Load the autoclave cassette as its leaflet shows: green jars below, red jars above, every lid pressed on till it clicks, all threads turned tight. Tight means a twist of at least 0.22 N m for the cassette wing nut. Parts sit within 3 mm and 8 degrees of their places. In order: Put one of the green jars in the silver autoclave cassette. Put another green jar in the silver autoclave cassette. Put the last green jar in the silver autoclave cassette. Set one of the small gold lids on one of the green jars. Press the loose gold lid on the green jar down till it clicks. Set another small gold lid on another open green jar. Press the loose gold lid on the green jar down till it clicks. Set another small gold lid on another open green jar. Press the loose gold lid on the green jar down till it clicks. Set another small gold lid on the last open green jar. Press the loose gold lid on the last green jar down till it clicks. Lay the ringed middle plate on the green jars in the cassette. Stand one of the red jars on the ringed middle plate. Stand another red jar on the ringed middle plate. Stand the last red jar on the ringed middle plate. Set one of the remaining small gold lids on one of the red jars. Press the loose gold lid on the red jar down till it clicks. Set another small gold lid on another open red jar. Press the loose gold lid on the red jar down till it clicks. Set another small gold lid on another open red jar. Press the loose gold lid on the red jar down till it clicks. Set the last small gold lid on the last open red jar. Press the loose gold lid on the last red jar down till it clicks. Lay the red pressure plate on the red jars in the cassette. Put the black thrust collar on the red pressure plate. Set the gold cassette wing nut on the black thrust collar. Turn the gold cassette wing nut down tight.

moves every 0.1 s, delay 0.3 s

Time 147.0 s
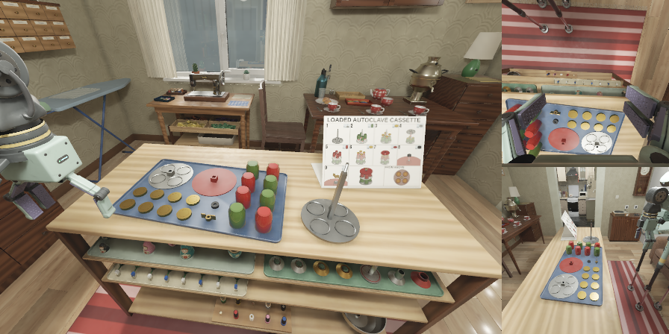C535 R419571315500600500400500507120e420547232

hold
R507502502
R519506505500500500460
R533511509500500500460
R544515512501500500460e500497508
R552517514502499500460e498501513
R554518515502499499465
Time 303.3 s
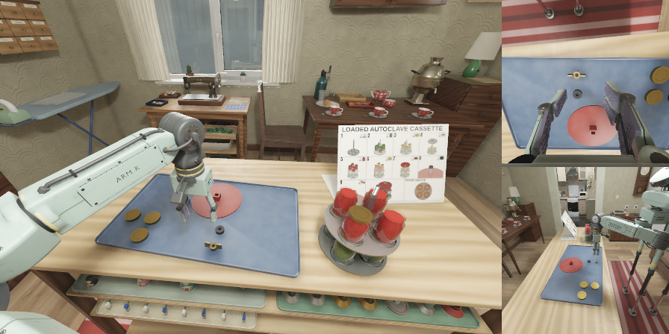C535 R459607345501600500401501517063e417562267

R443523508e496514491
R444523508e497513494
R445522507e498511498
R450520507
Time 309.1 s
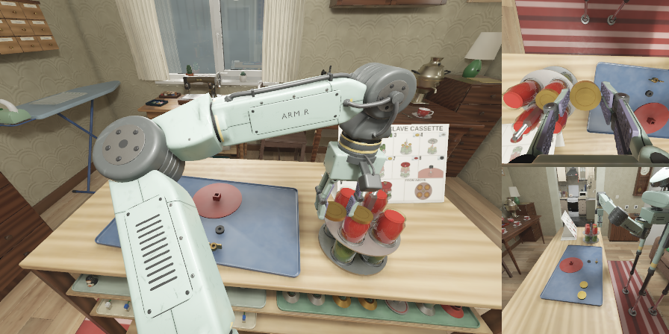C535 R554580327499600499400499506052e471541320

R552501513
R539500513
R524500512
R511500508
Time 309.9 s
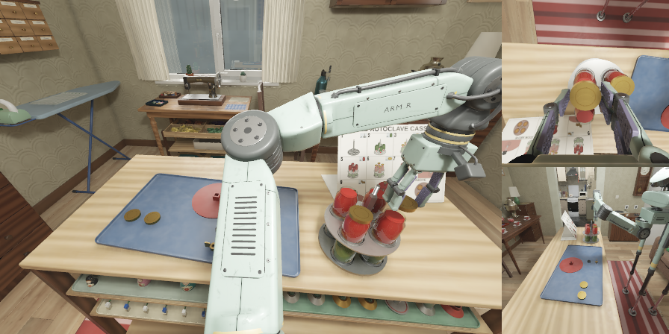C535 R588579333500600500400500504052e502543327

hold
R499508500
R499516500
R500519501
R500516500e497504502
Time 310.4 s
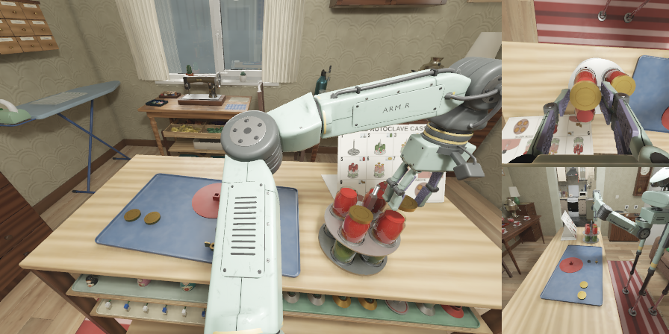C535 R588579333500600500400500503052e501543327

R500513500
R500510500
R500507500
R500504500
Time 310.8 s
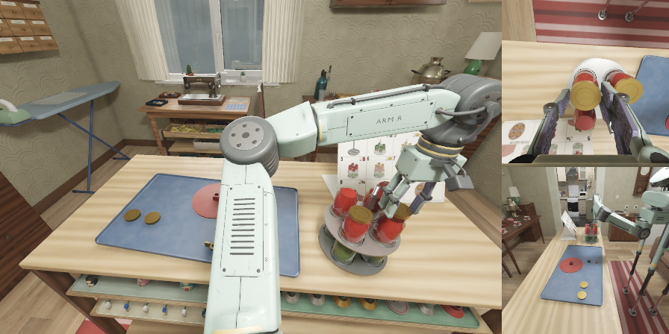C535 R588587333500600500400500503052e500546329

hold
hold
hold
R500500500500500500510
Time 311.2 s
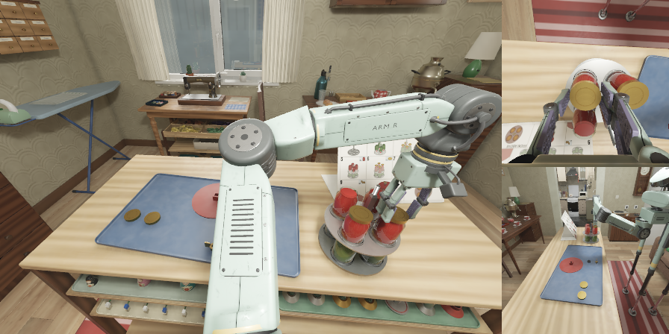C535 R588590333500600500400500503052e500547329

R500500500500500500509
hold
hold
R500498500
R500495500
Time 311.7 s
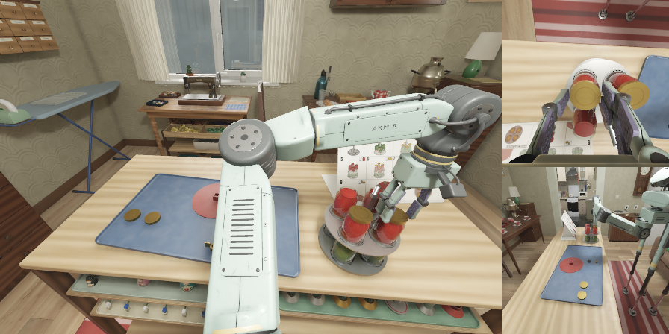C535 R588590333500600500400500503061e500547329

R500493500
R500494500
R500496500
hold
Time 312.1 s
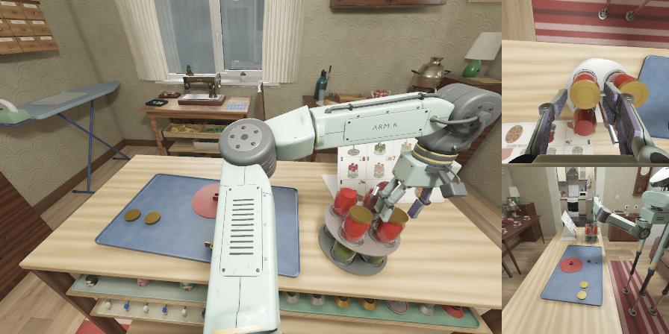C535 R588588333500600500400500503061e500547329

hold
R500500500500500500469
hold
hold
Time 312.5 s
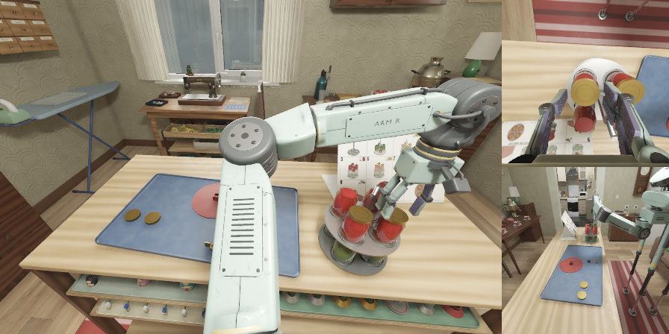C535 R588587333500600500400500503061e500546329

hold
hold
hold
hold
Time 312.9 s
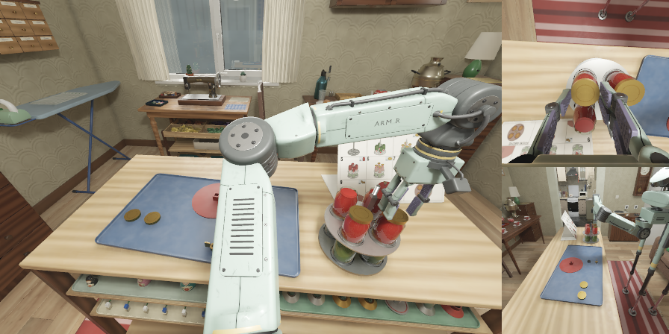C535 R588587333500600500400500503040e500546329

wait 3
R500503500
R500507500
R501509500
R501511500
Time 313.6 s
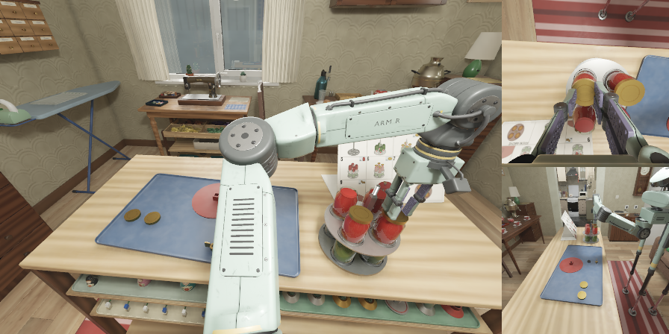C535 R588587333500600500400500503030e500546329

R501515501
R501518501
R501518501
hold
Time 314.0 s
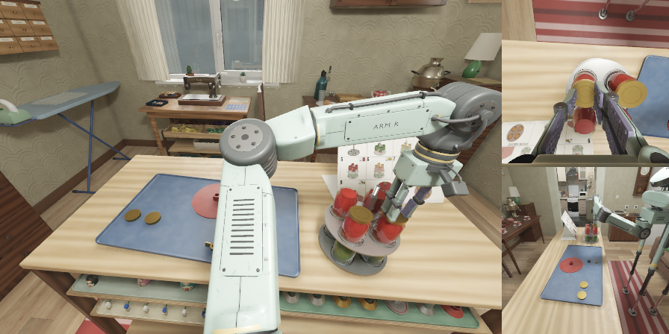C535 R589589334500600500400500503030e500547330

hold
R500504501e498499499
R498491500e498492496
R492478499
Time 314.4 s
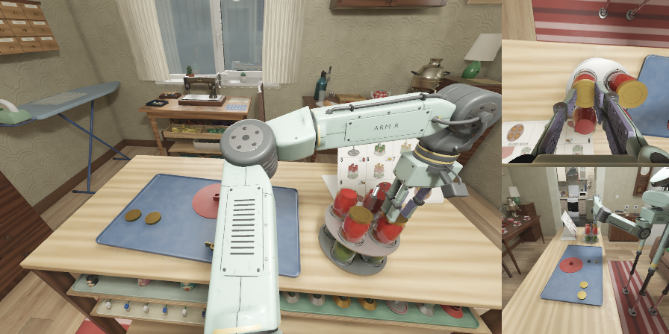C535 R589589334500600501400500503030e501547330

R483469498500500499533
R467475501500501500500
R453484504500502500500
R443492506500505500500e449503493
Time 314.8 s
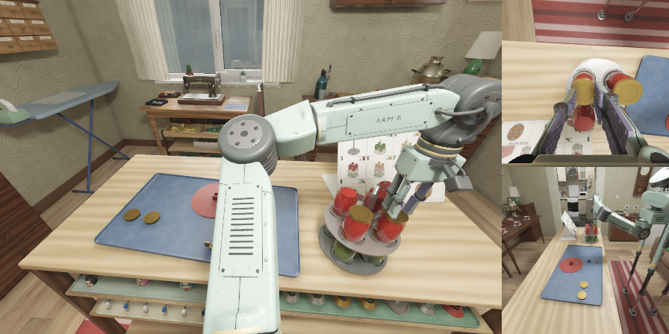C535 R586582333500600500400500503030e497543327

R439497506500509501500e446508491
R439501506499511501500e448514490
R438505508499512501500e447517486
R437508510499513501500e446510477
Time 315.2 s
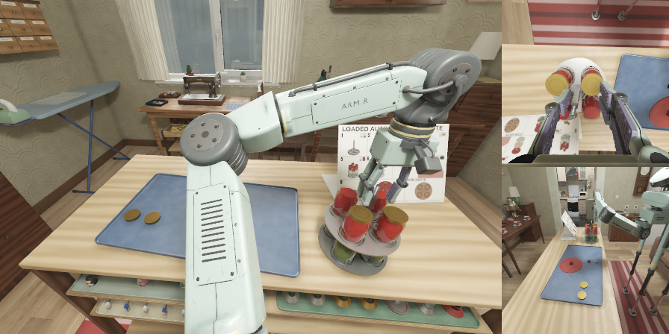C535 R565576335501600501400501509057e477545324

R439510510500514501500e448503470
R440512511500515501500e451505468
R440514513500516501500e455504465
R442517514499516501500e461505465
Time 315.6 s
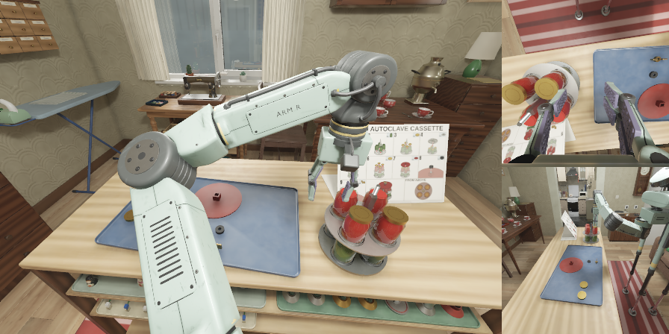C535 R539578338501600500404501527063e454549315

R442518514499516501500e465506465
R443519515500517501500e470504465
R444520516500517501500e474508469
R445521516500517500500e478506470
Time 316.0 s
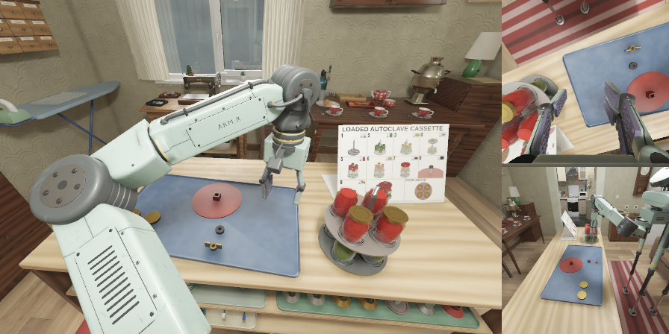C535 R513585344501600500413501549063e436552300

R445521515500517500500e481508473
R444521515501517501500e483511476
R444521515501517501500e486508477
R444520515501517501500e489508481
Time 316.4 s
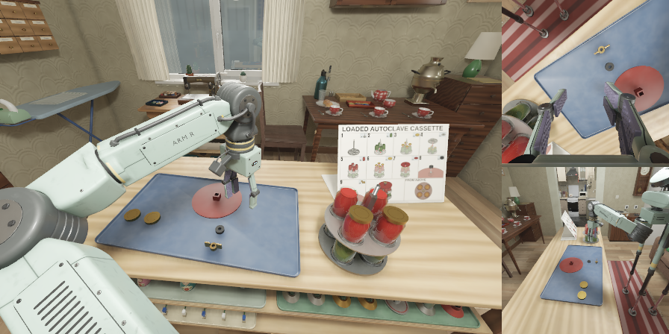C535 R489594350501600499428501570063e426555286

R444519514500517501500e490514486
R443520514500516500500e491518490
R443519514501515500500e493517493
R443519514501515501500e495516496
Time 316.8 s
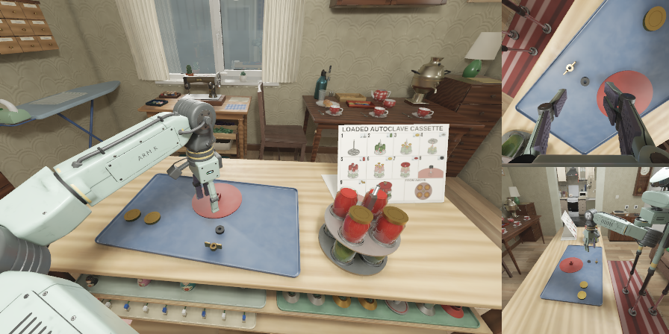C535 R464603356500600500448500586063e420561278

R443519514501514501500e496515497
R443520514500513501500e498514500
R443520514500513501500e500512504
R444520515501512501500e502509510
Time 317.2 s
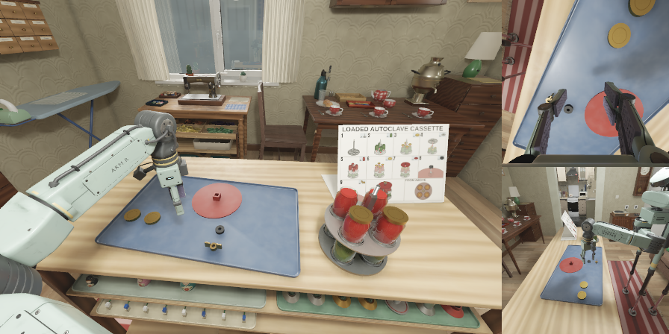C535 R439611362501600500469501595063e418568276

R443520515501510501500
R447519514501506501500
R452517514
R463514511
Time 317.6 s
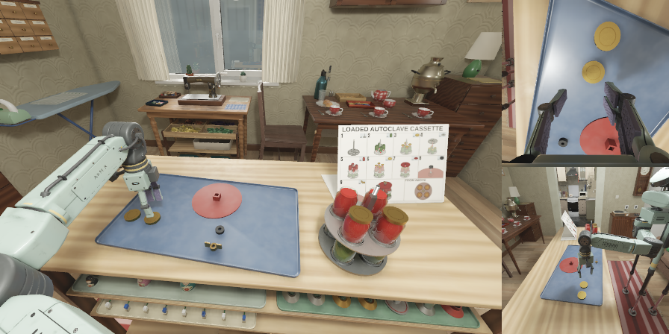C535 R414620368501600499487501599063e419573280

R477509508
R490504505
R497501503
hold
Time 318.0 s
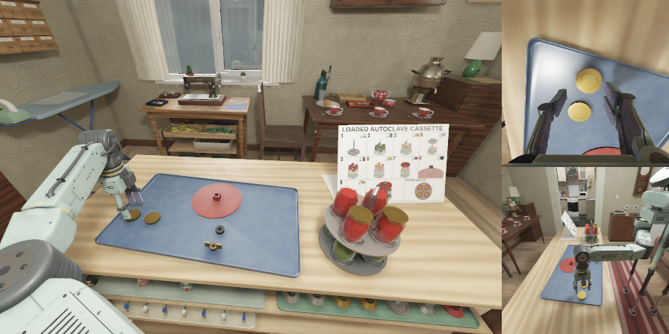C535 R395627372501600499491501600063e422576287

hold
R501506500e499499498
R501512500
R501514500
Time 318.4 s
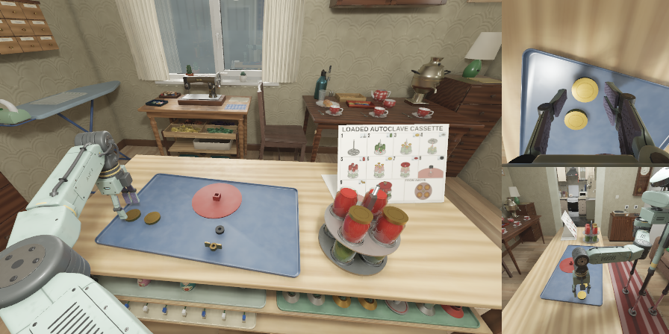C535 R393628373500600500491500600063e422577288

R501513500
R500509500
R500506500
hold
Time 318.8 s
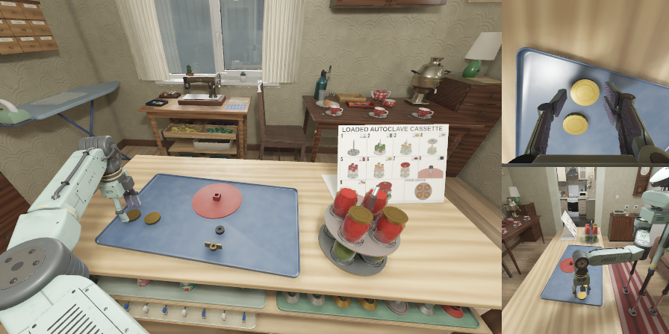C535 R393633373500600500490500600063e422579287

hold
R500500500500500500460
R500500500500500500460
R500500500500500500460
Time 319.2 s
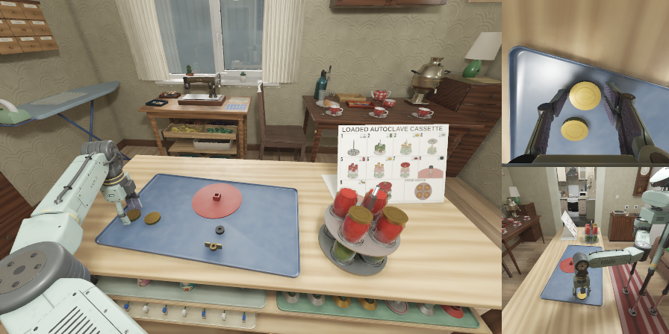C535 R393635373500600500490500600063e421580287

R500500500500500500460
R500500500500500500460
R500500500500500500490
R500500500500500500490
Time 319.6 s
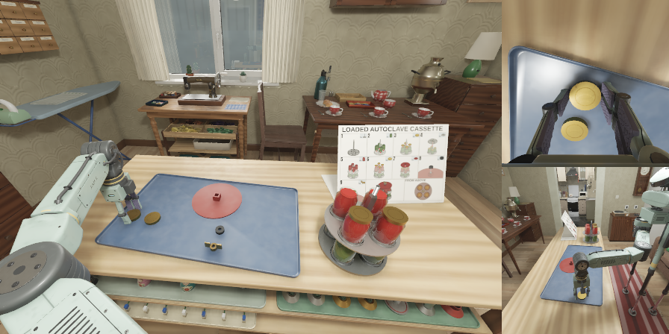C535 R393635373500600500490500600052e421580287

R500500500500500500490
hold
hold
hold
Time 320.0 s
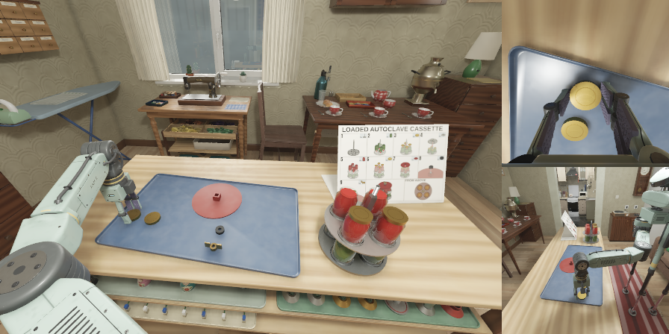C535 R393635373500600500490500600051e421580287

hold
R500489500
R502477500
R512470499
R523470498e498484494
R536471496e497482490
R547471495
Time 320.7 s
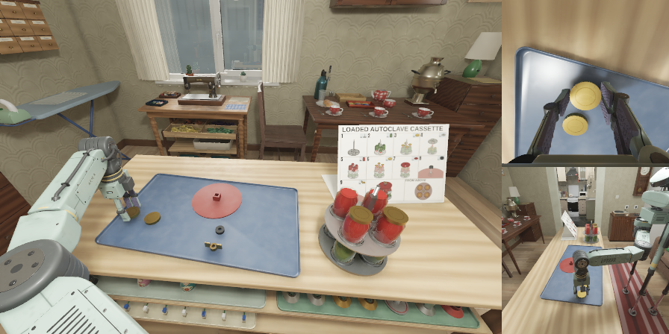C535 R394628373500600500490500600051e421576287

R555474494
R556478494e499490494
R557481494e501489498
R558481494e503489502
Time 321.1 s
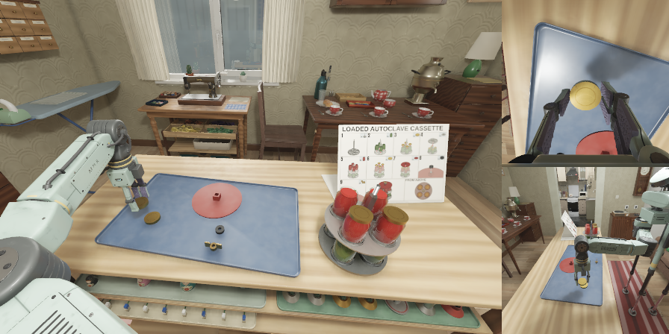C535 R412615371499600501490499600051e420569282

R559483494e505485503
R560484495e509475506
R560485494e510477508
R560486494e511484512
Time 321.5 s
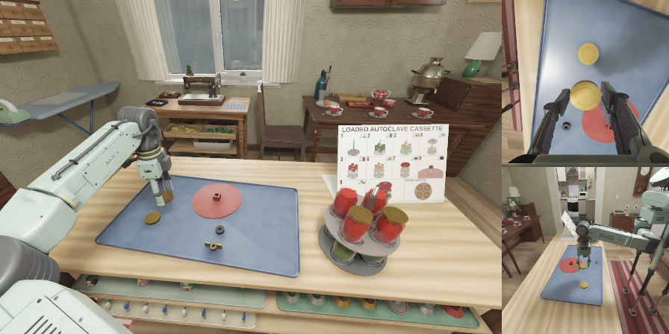C535 R436607369499600501490499600051e421564282

R560487494e512489516
R559487495e514489518
R561488494e517488521
R561489494
